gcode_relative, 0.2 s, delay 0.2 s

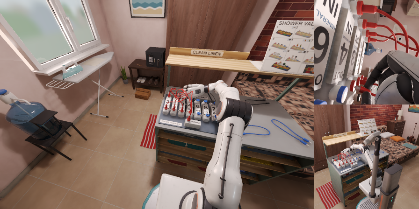R 799 132 966, 58 63 -52, -70 71 8, 0, tips 24 52 154, 26 79 157, 9 63 89, -14 61 79, -31 59 72. Base. Head 14 43. Camera 23 175 1541, 71 17 -69, 23 -97 0

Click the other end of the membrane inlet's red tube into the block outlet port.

G91 G1 X-0.5 Y-0.9 Z-0.4 A0.0 B0.0 C0.0 S0.2
